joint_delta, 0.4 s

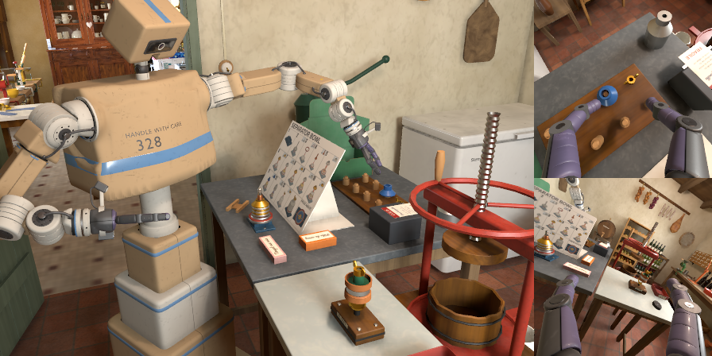R joints -16 43 25 128 -51 19 118, 358 -232 1062, 55 83 -9, 78 -47 41, 126, tips 0 -74 146, 0 74 147. L joints 113 76 -124 89 -50 -14 -146, 470 601 961, 51 23 -83, 40 -92 0, 66, tips 0 42 146, 0 -41 147. Torso joints 522. Base. Camera 1130 -765 1492, -61 71 -36, 77 64 -3

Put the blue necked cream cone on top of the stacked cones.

R499499500499500501498500i500500500 L354449503347637545490501t500500500i500500500 B500500500
